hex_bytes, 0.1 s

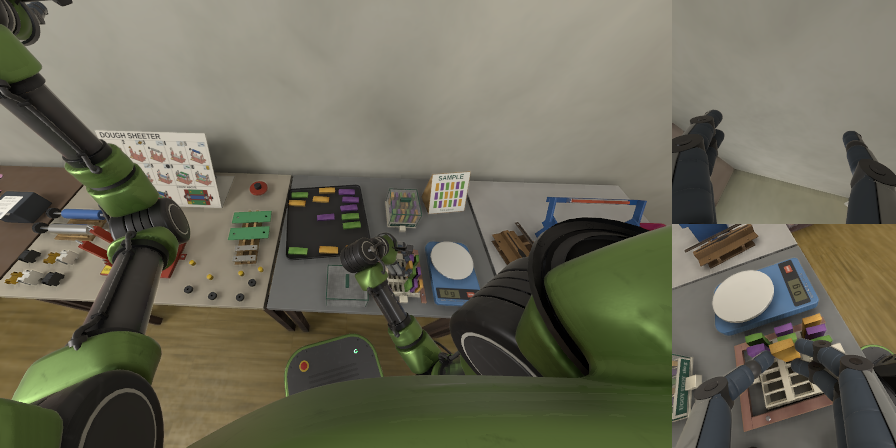R 227 678 284, 67 73 -11, -26 9 -96, 20, tips 0 -20 145, 12 20 147, -12 14 145. L -499 54 508, -39 -28 88, -22 95 21, 126, tips 0 75 145, 12 -74 147, -12 -74 147. Base. Head -14 57. Camera 781, 0 84 54, 100 0 0

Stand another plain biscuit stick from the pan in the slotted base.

7F77FC80D800800800F6C800800800800800800800800800800800800800800800000800800800800800800800800800800800800800800
